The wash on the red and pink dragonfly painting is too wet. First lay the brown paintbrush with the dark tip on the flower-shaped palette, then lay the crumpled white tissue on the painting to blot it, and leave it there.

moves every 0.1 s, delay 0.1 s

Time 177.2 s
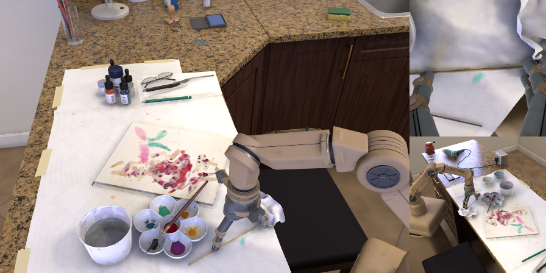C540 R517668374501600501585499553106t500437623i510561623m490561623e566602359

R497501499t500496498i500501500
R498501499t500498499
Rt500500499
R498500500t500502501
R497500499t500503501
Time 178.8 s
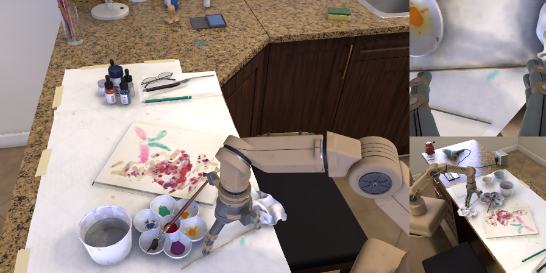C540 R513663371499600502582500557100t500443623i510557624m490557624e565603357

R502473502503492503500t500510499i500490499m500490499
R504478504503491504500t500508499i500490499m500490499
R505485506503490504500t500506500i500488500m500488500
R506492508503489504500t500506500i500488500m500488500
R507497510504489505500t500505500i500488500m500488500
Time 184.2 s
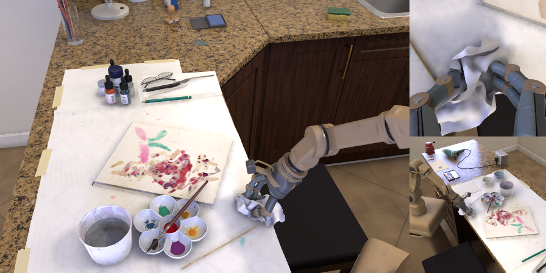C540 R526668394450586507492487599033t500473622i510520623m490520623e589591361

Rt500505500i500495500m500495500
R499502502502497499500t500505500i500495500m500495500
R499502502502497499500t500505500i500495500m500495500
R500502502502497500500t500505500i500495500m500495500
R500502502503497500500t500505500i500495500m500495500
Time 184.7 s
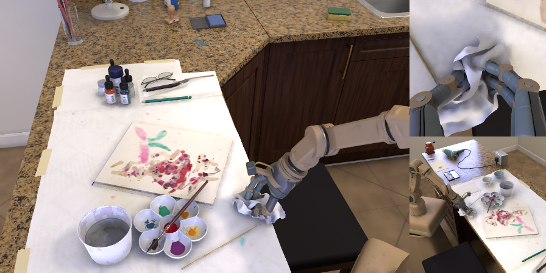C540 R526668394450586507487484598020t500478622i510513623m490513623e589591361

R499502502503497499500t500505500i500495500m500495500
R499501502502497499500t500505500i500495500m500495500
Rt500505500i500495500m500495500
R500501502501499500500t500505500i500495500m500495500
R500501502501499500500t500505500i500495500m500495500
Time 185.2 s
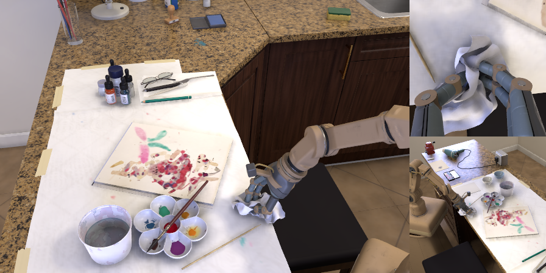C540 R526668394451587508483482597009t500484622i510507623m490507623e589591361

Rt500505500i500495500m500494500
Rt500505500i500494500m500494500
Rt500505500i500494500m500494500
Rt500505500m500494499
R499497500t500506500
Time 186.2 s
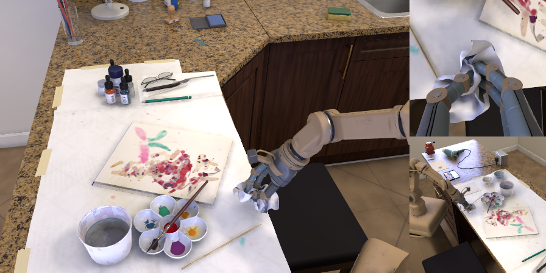C540 R525655395448585510486480597000t500492624i510502625m490501624e592589358

R481475514499505505500t500527483i500477486m500479487
R472484520500507506500m500479487
R465493524500508508500
R462498526500508509500
R462501527500508509500
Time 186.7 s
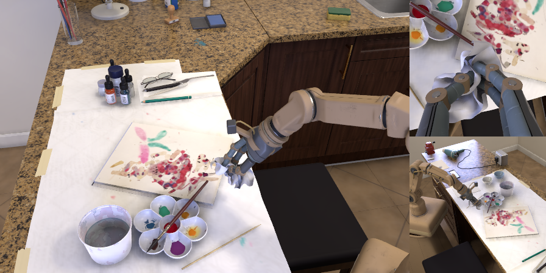C540 R507647407439578517503481598000t500493623i510502625m490501624e583593364

R462502527501508509500
R461501527501509509500
R461501527500509509500
R462504526500508509500
R465508524501507508500
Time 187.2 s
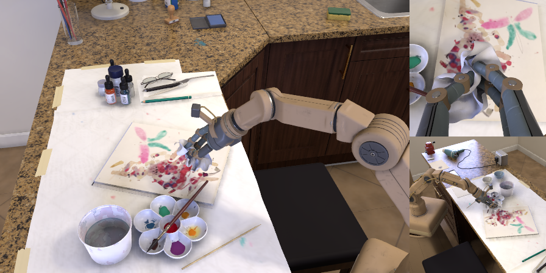C540 R485649421432568526520483596000t500493623i510502625m490501624e569607374

R471514520501506507500
R480521515500504505500
R488526510
R494528506
R497525504
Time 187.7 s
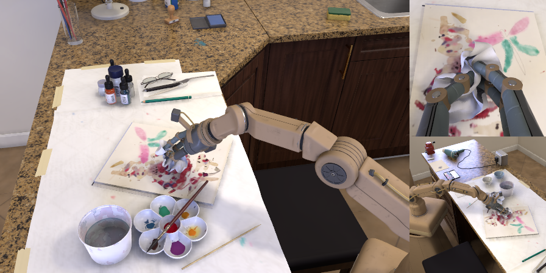C540 R477660426430565530526484595000t500493623i510502625m490501624e561623379

R499519502
R500512501
hold
R501501501
R501501501500501500500
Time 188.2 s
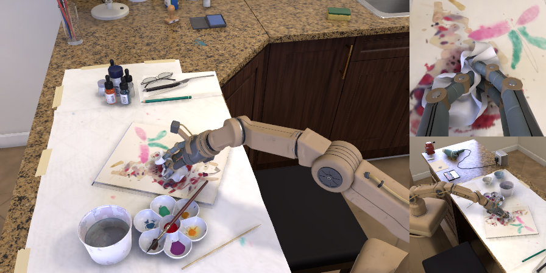C540 R477665427430564530526484595000t500493623i510502625m490500624e560624379

hold
R500501501500500500500
hold
hold
R501500501t500523485i500481488m500483489
Rt500508493i500496495m500499496
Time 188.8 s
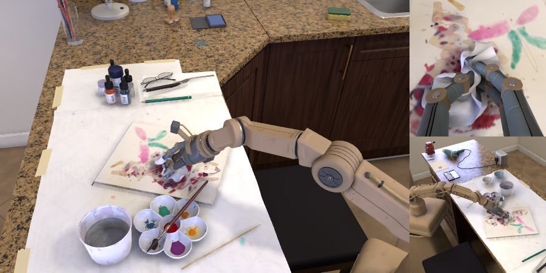C540 R477665427430564531526484595000t500493623i510502624m490501624e560624379

R501500500t500489499i500515499m500514500
R502499500t500480500i500520499m500524500
R502498500t500477501i500522500m500525500
R503498500t500485501i500517500m500518500
R507495498t500495500i500509500m500509500
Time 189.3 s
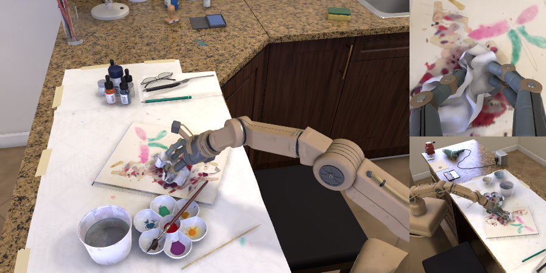C540 R478665426430564531526484595036t500473622i510522623m490523623e561622378

R511490496m500503500
R513487495
R515486495499500500500
R517483494498501499500
R518478494496503498500
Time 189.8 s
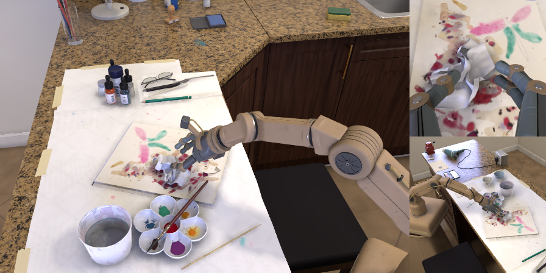C540 R485658423430565530527485595039t500472622i510526623m490526623e567611375

R519472493493505497500
R520469492491506495500
R520469493490507495500
R518471494491507496500
R513478495493505497500
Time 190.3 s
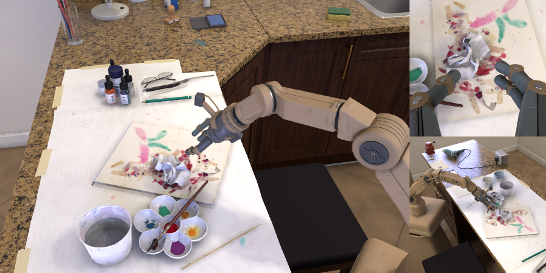C540 R495642419438574527537497593039t500472622i510526623m490526623e573603371

R509485497495503497500
R505493499
R501498501
hold
hold
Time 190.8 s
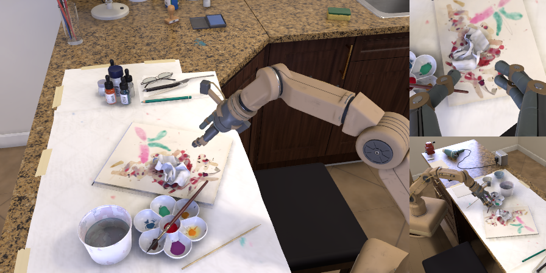C540 R497638418441577526539500592039t500472622i510526623m490526623e573602371

R501500501
hold
hold
hold
hold
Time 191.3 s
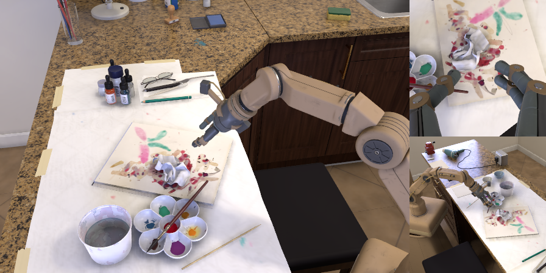C540 R497638418441577526539500592039t500472622i510526623m490526623e573602371

hold
hold
hold
hold
hold
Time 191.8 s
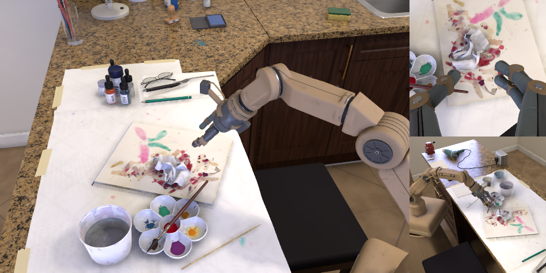C540 R497638418441577526539500592039t500472622i510526623m490526623e573602371

done
